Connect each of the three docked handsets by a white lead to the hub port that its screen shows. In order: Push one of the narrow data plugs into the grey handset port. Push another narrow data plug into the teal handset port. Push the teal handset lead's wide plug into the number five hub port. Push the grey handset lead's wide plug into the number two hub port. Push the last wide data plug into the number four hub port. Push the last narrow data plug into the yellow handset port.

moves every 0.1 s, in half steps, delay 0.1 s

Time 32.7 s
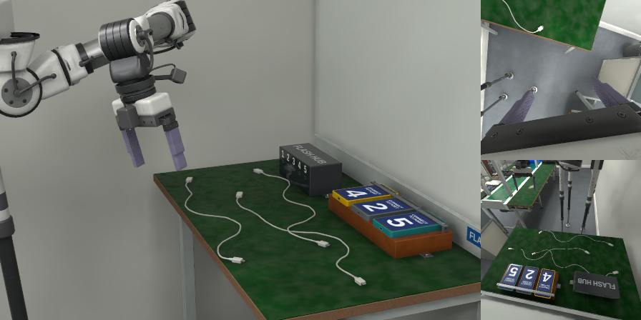C517 R455599578522598501570485430110e455545667

hold
B505501500
B518504500
B533507500
B543509500
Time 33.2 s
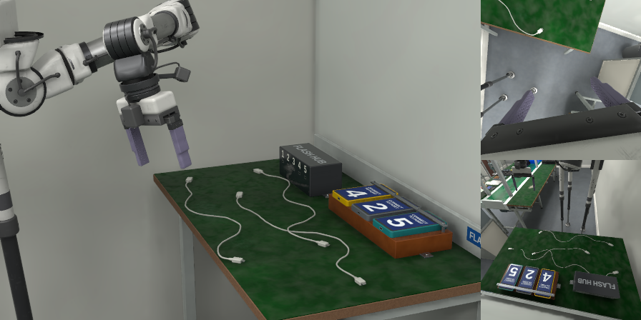C517 R459599579523597501570485430110e458545668

B543510500
B533508500
B517504500
hold
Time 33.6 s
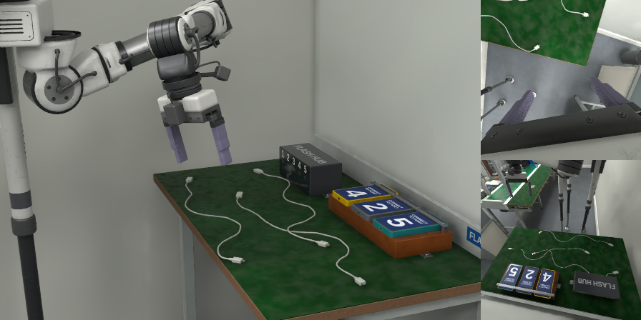C517 R476600585522598501570485430110e476545673

hold
hold
hold
hold
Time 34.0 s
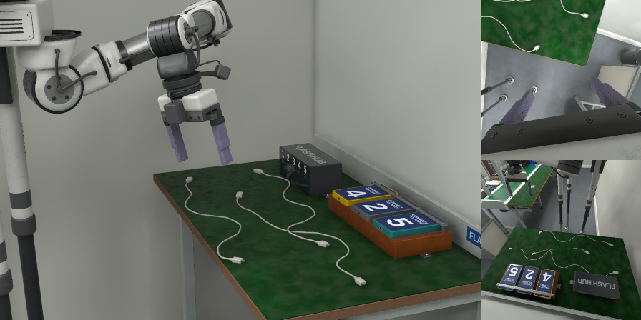C517 R475599584522598501570485430110e475545673

hold
R507506506500506498460
R517514514499514498460
R534526531497528495460
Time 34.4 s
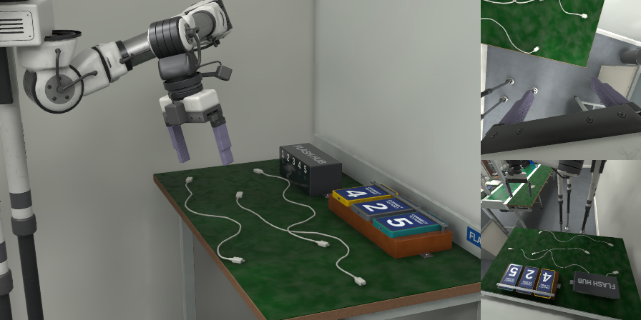C517 R477601586523597500567484427100e475547675

R549536543498538491460
R566550557501546488460
R578558568506550485460
R580562575510552484460
